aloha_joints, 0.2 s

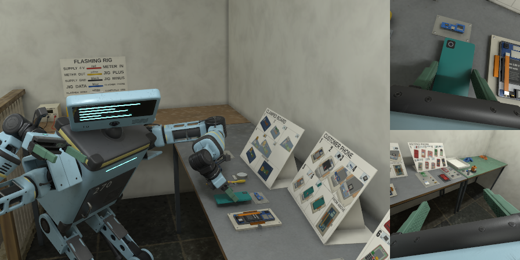R joints 54 85 52 138 -91 88 22, 376 -377 1171, 95 7 -30, 17 -92 35, 110. L joints 136 38 -101 114 -117 103 120, 560 236 844, 43 44 -79, 71 -70 0, 67. Torso joints 266. Base. Camera 1224 -974 1540, -55 79 -29, 83 56 -3
[2.366, 0.657, -1.758, 1.997, -2.050, 1.789, 2.089, 0.61, 0.944, 1.490, 0.902, 2.414, -1.590, 1.529, 0.379, 1.00, 0.266, 0.000, 0.000, 0.000]

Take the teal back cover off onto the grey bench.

[2.354, 0.686, -1.803, 2.056, -2.073, 1.774, 2.139, 0.51, 0.946, 1.496, 0.903, 2.409, -1.586, 1.529, 0.379, 1.00, 0.264, 0.000, 0.000, 0.000]
